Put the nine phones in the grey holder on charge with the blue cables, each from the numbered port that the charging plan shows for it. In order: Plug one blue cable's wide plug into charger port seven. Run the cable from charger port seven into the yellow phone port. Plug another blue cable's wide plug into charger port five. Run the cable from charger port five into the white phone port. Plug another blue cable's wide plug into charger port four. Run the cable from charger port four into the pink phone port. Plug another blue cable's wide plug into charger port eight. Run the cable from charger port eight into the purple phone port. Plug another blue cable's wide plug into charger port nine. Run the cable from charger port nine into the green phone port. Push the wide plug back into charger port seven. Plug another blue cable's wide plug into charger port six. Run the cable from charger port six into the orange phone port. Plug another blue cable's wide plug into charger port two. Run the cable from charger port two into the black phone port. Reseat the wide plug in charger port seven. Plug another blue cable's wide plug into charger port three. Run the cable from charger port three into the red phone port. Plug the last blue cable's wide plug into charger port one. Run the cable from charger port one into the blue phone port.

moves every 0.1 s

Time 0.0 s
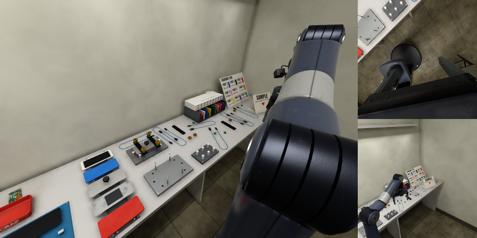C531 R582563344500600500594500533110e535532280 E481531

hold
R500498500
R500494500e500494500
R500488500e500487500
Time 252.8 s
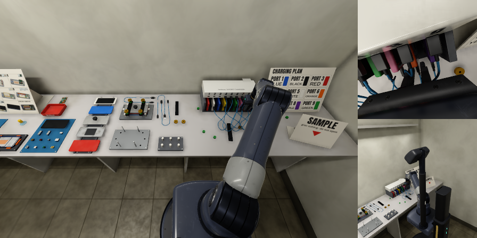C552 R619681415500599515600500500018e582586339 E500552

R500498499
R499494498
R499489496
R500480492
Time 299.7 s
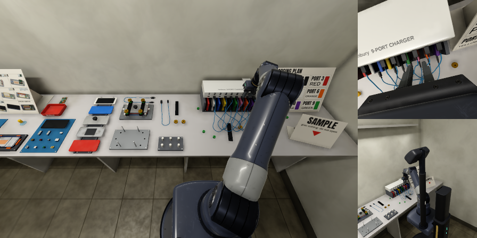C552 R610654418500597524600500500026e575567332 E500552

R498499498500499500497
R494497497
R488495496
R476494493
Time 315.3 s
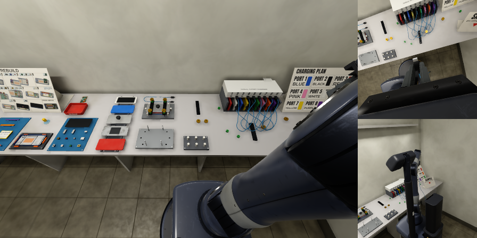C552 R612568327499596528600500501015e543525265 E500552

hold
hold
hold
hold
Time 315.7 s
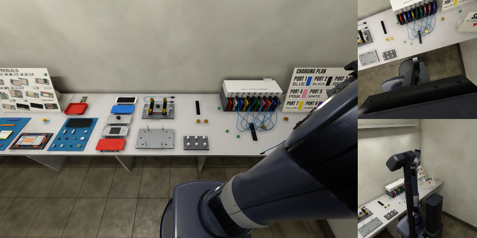C552 R612568327499596528600500501015e543525265 E500552

hold
hold
hold
hold
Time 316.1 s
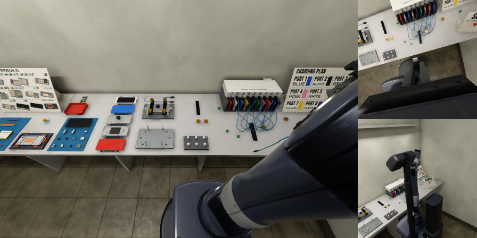C552 R612568327499596528600500501015e543525265 E500552

hold
hold
hold
hold
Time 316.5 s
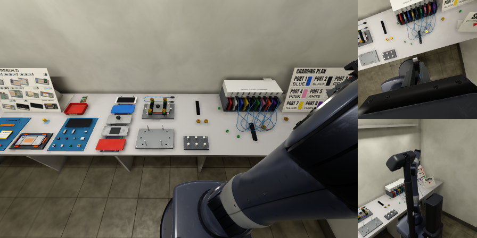C552 R612568327499596528600500501015e543525265 E500552

hold
hold
hold
hold
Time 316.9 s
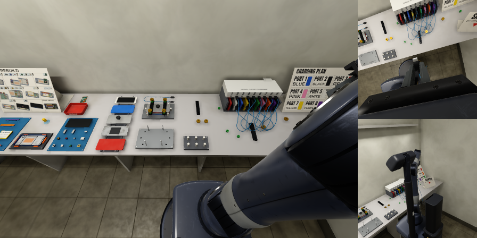C552 R612568327499596528600500501015e543525265 E500552

hold
hold
hold
hold
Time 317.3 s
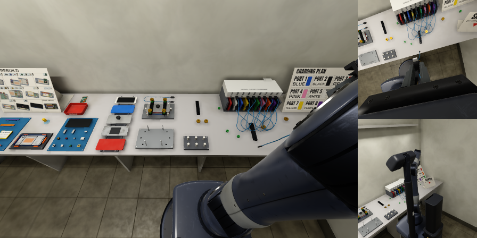C552 R612568327499596528600500501015e543525265 E500552

hold
hold
hold
hold
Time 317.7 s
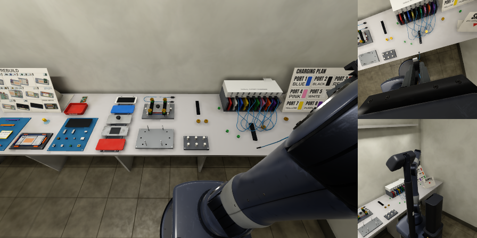C552 R612568327499596528600500501015e543525265 E500552

hold
hold
hold
hold
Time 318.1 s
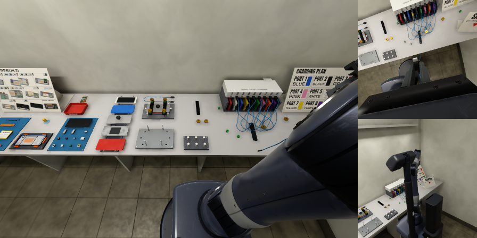C552 R612568327499596528600500501015e543525265 E500552

hold
hold
hold
hold
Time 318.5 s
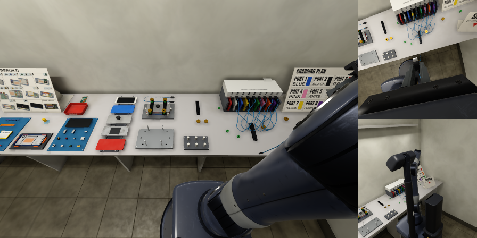C552 R612568327499596528600500501015e543525265 E500552

hold
hold
hold
hold
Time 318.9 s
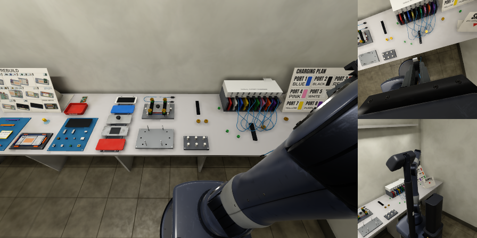C552 R612568327499596528600500501015e543525265 E500552

hold
hold
hold
hold
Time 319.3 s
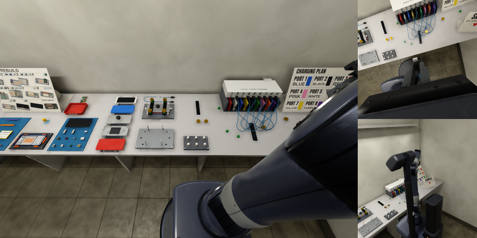C552 R612568327499596528600500501015e543525265 E500552

hold
hold
hold
hold
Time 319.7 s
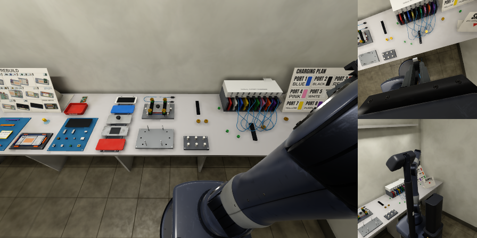C552 R612568327499596528600500501015e543525265 E500552

hold
R500504500
R500510500
R499518500
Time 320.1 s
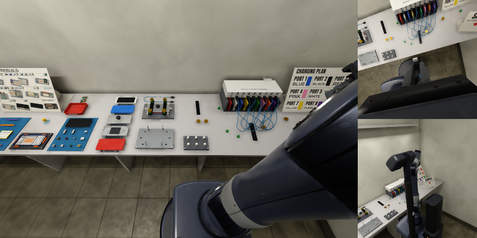C552 R612570327499596528600500501015e542525265 E500552

R499525500
R498532501500500499500
R498537503
R498544508
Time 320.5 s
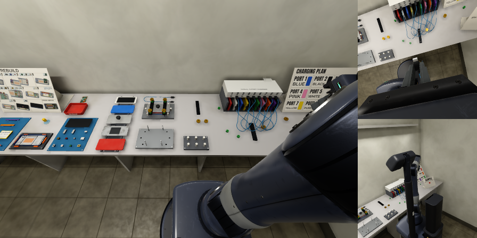C552 R612584328500596528600500501015e541525264 E500552

R499548514499501500500
R499548520
R499548525499500500500
R499545532
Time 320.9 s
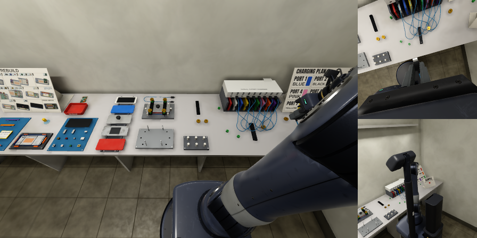C552 R611606336500597526600500501015e548526270 E500552

R500542539499500500500
R500538544
R500536549499500500500
R500533550
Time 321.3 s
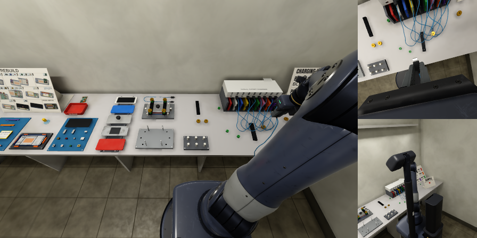C552 R611623355500597523600500501015e560529285 E500552

R500531551499500500500
R499530552
R499528551
R499528552502500499500
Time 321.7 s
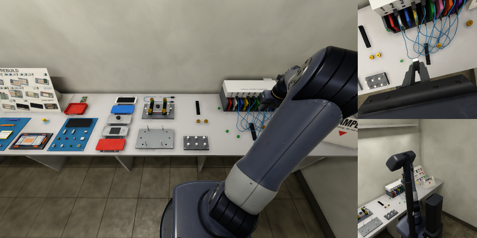C552 R610637377500598522600500501015e568539304 E500552

R500526551503501499500
R500524548504501500500
R500524546505500500500
R500520540505500500500
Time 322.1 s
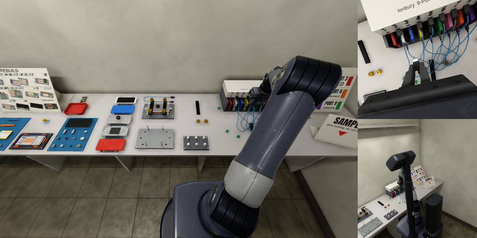C552 R610649399500597526600500500015e573551319 E500552

R500516534505500500500
R501512526505500500500
R500510521505500500500
R500507515
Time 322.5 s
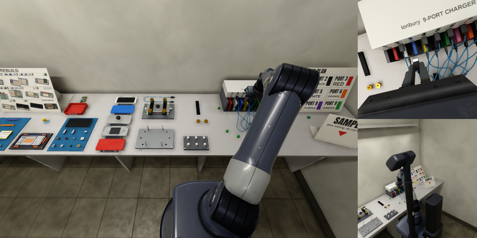C552 R610656411500595532600500500015e575559327 E500552

R500504509502500500500
R500501504
hold
hold
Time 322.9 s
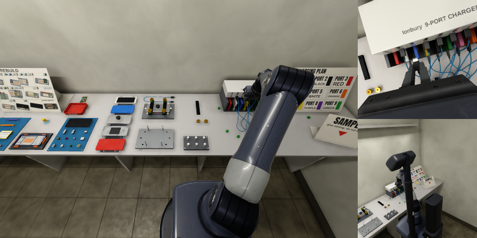C552 R610658414500594534600500500015e575561328 E500552

R500499499
hold
hold
hold
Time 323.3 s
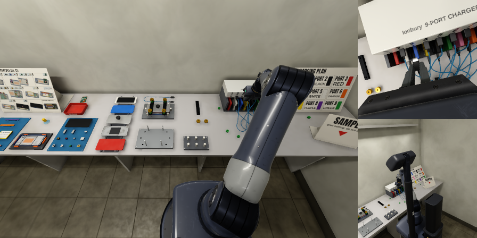C552 R610658414500594534600500500015e575561328 E500552

R500498498
hold
hold
hold
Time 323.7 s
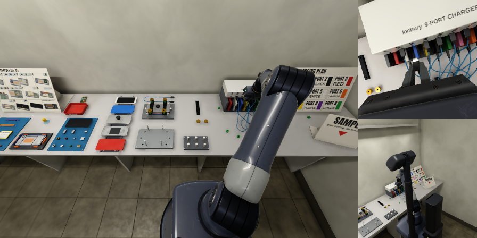C552 R610657414500594534600500500015e575561328 E500552

hold
hold
hold
hold
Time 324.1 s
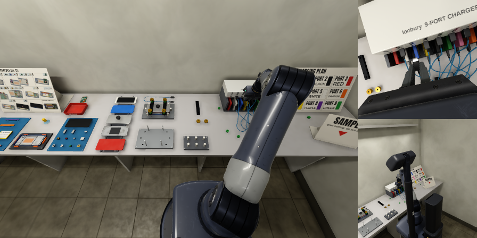C552 R610657414500594534600500500015e575561328 E500552

R500503502
R500506505
R501510509
R501513511499501500500
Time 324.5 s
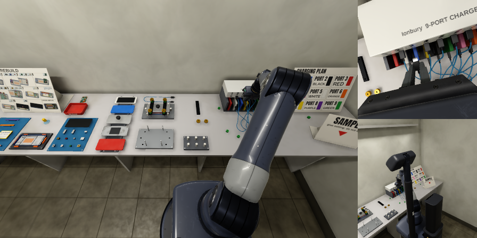C552 R610660416500594534600500500015e576564330 E500552

R500512512
R500509512
R500505510
R500501507
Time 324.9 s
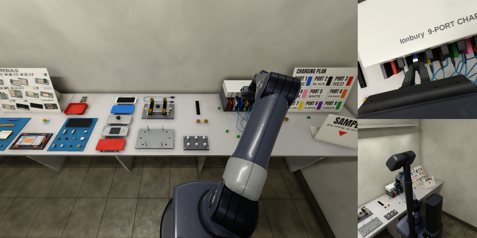C552 R610665422500595533600500499015e576571334 E500552

R500499505
R500499505
R499500506
R500499506
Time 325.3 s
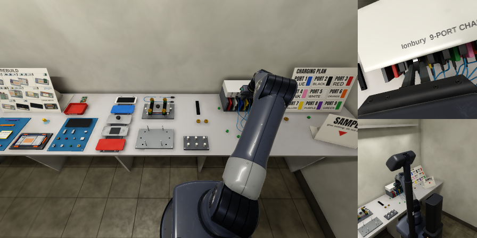C552 R610665424500595533600500499015e576573336 E500552

R500499506
R500499508
R500499509
R500499510
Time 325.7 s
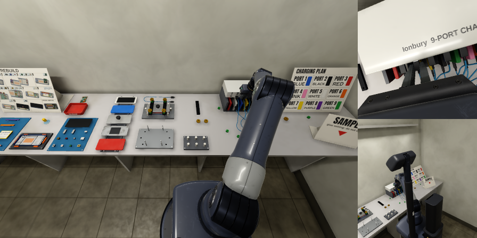C552 R610665426500595532600500500015e576575338 E500552

R500499507
R500499508
hold
hold
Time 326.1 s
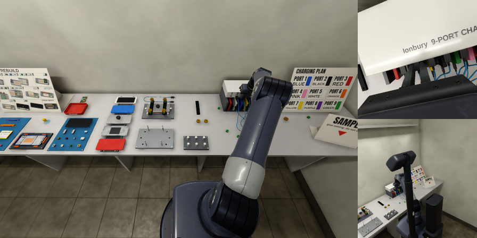C552 R610665427500595531600500500015e576576338 E500552

hold
R500500506
R500500503
R500500501
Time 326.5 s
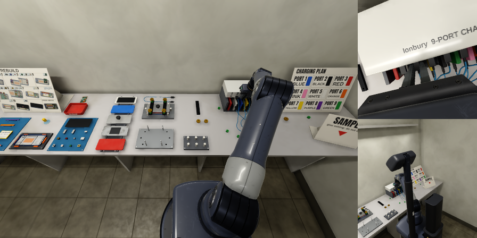C552 R610665426500595532600500500015e576576338 E500552

R500499499501500500511
hold
R500499499501500500500
hold
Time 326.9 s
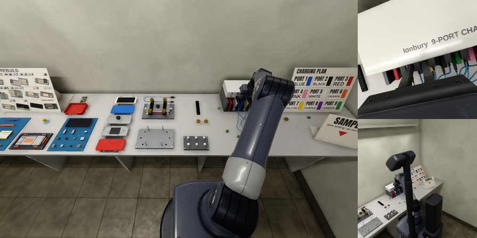C552 R610665426500595532600500500026e576575337 E500552

hold
R500496499
R500493497
R500487493
